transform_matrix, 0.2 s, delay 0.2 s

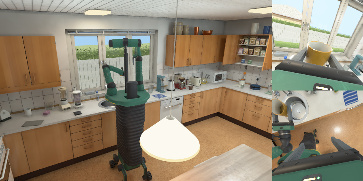R 376 -312 738, 0 0 -100, 0 -100 0, 110. L 598 -137 584, 97 -18 -14, -18 -98 0, 78. Base. Camera -2013 798 1161, 87 -39 -30, -42 -91 -1
right matrix: 1.000 -0.002 -0.001 0.376 -0.002 -1.000 -0.001 -0.312 -0.001 0.001 -1.000 0.738; gripper: 0.110
left matrix: 0.134 -0.181 0.974 0.598 -0.024 -0.984 -0.179 -0.137 0.991 0.001 -0.136 0.584; gripper: 0.078
base: 0.000 0.000 0.000

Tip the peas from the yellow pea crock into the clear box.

right matrix: 1.000 -0.002 -0.001 0.376 -0.002 -1.000 0.001 -0.313 -0.001 -0.001 -1.000 0.738
left matrix: 0.133 -0.180 0.975 0.598 -0.026 -0.984 -0.178 -0.138 0.991 -0.001 -0.136 0.584; gripper: 0.066
base: -0.014 0.049 0.024
